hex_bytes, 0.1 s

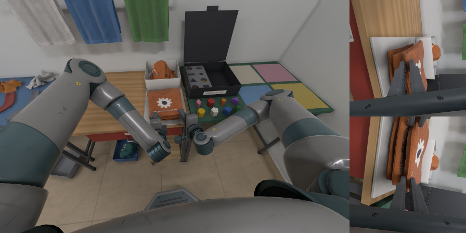R 32 530 439, -30 35 89, -5 -93 35, 10. L -107 531 419, -19 35 91, -5 -93 35, 10. Base. Camera 604, 0 79 61, 100 0 0

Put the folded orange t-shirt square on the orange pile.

8018087EF800800800D31800800800800800800D4A800800800
